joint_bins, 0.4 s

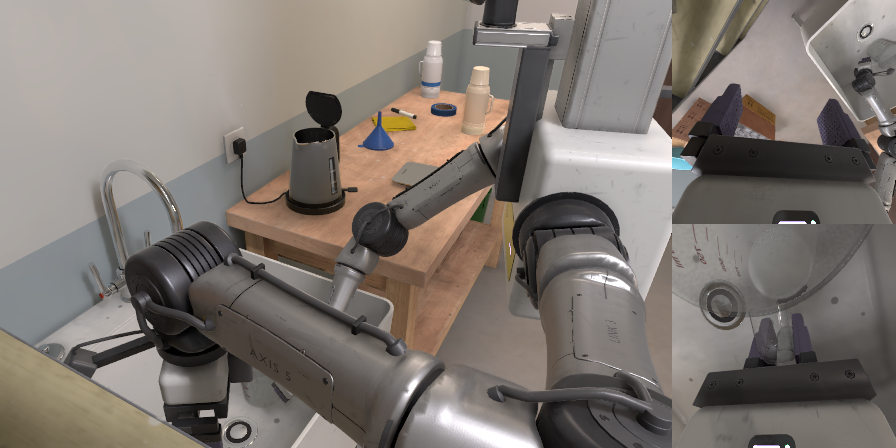R joints 55 -6 -124 49 -139 58 121, 518 -6 638, 45 -24 -86, -47 -88 1, 22. L joints -13 105 20 110 106 -89 -136, 407 486 1180, 4 -2 -100, 34 -94 3, 94. Torso joints 382. Base. Camera 201 786 1603, 20 -83 -51, -97 -24 0

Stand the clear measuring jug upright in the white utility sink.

124 125 128 120 128 124 126 0 128 128 128 128 128 128 128 255 128 128 128 128
